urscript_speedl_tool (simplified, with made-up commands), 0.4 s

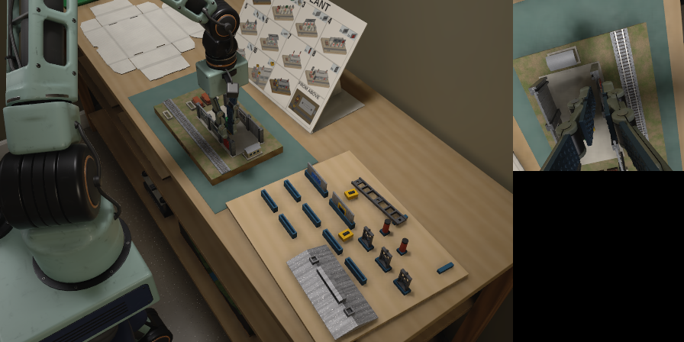R -85 773 864, 0 100 0, -84 0 -54, 12. Base. Camera 871, -2 73 68, 100 2 0

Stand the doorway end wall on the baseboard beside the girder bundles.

speedl(in_tool([0.176, -0.061, -0.030, 0.01, 0.00, 0.05]), a=5)
rq_move(233)
set_base([0.000, 0.000, 0.000])
